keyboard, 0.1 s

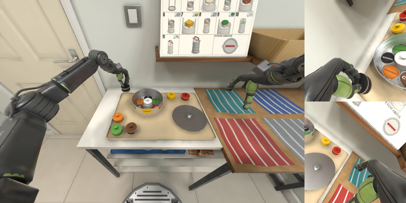R 361 282 330, 0 100 0, 0 0 100, 96, tips 15 -12 123, 23 106 124, 6 106 125, -10 40 66, -21 39 60. L -181 370 559, 0 100 -1, -50 -1 -87, 8, tips 15 -36 125, 24 -60 125, 6 -58 126, -10 -43 56, -22 -42 51. Base. Head 0 43. Camera 1282, 0 68 73, 100 0 0

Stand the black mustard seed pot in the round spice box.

L> d9 r3 x8
